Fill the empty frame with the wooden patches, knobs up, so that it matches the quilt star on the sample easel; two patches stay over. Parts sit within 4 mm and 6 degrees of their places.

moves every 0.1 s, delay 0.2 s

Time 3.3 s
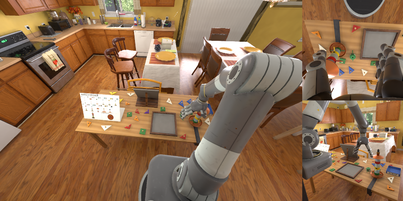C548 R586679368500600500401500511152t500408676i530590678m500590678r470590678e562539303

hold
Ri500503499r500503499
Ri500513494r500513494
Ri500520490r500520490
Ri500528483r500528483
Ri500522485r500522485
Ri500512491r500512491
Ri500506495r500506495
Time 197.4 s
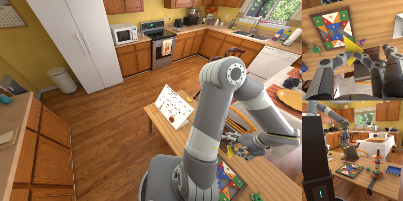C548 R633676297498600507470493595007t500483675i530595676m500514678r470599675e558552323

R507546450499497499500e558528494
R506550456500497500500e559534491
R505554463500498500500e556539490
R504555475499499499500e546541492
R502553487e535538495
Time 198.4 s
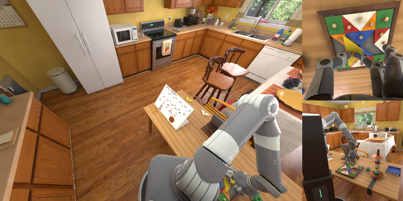C548 R637730262497600505463494593007t500483675i530595676m500514678r470599675e610588318

hold
hold
R500507501500499500500
R500513501
R500512501
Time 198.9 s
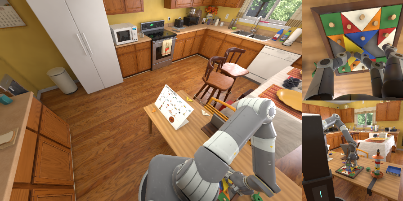C548 R638735262498600505463494593007t500483675i530595676m500514678r470599675e612592318

R500508500
R499507500
R500507500
R500506500
R500504500
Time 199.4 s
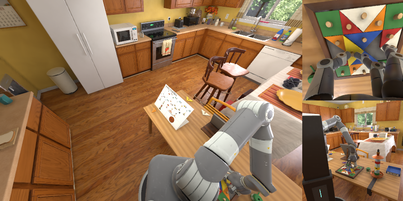C548 R638740262498600505462494592007t500483675i530595676m500514678r470599675e614596317

hold
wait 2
Rt500505498m500492497
Rt500499500m500499500
Rt500498500m500501500
Rt500497500m500503500
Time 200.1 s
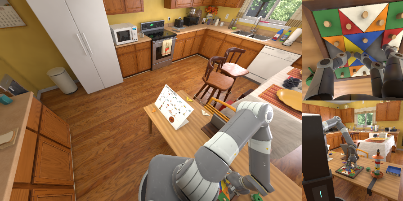C548 R638742262498600505462494593008t500483675i530595676m500514678r470599675e614598317

Rt500496500m500504500
Rt500497500
Rm500502500
hold
R500498500t500496500i500512494m500503500r500510494
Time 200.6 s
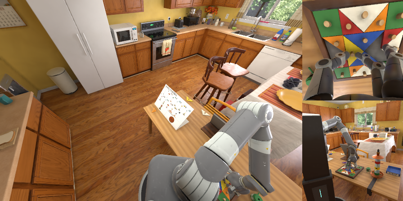C548 R638742262498600505462494593016t500479676i530595676m500518678r470599675e614598317

R500493500t500495500i500517491r500515491
R499487501t500498500i500521487m500503500r500515490
R497482504500499500500i500515490r500512491
R491483511500496500500i500512490
R483487522500492500500i500508493r500507494
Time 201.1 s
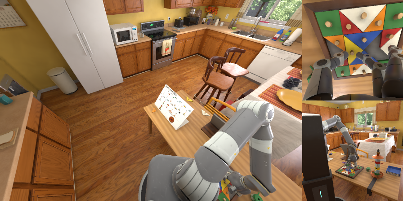C548 R637739262498600505462494592023t500475676i530611668m500521678r470614666e613595317

R474493534500488500500i500504496r500506495e468489527
R466497545500484500500i500503497
R461500552500482500500
R459500554500482500500i500503497r500506495
R459500554500483500500i500507494
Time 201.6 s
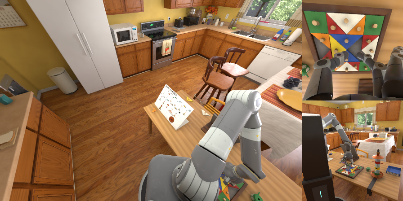C548 R628733274497600505449494586023t500475676i530619662m500522678r470615665e598587328

R459500554500484501500r500504497e446489522
R459500554500485501500i500508493r500505496e445489518
R459500554500486500500i500503497r500505496
R459500554501488500500r500505495
R459500554501490501500
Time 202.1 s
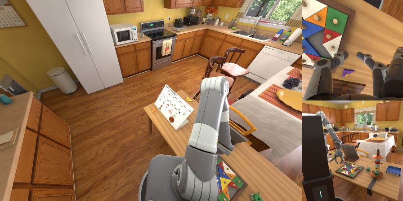C548 R604733307496600503422495563023t500476676i530624658m500522678r470619662e569581342

R459500554500491501500e458490500
R459500554500492500500
R458500555501494500500r500501499
R459500554501497500500
R460500554e463502499
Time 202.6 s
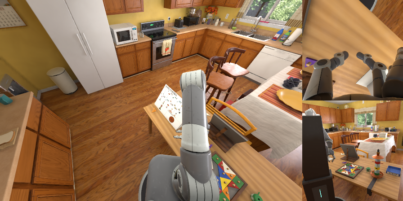C548 R581733337495600502412495547023t500476676i530625657m500522678r470624657e544574343

R459499555e460506499
R458500554500501500500e461510499
R459500554500504501500e463515500
R459500555501506501500
R459500554501507500500
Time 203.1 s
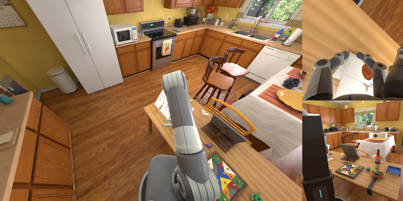C548 R558733367495600502411495544023t500476676i530625657m500522678r470624657e523576342

R459500554501509500500
R459499554501510500500
R459500554501511500500
R459500554501512501500
R459501553501513501500
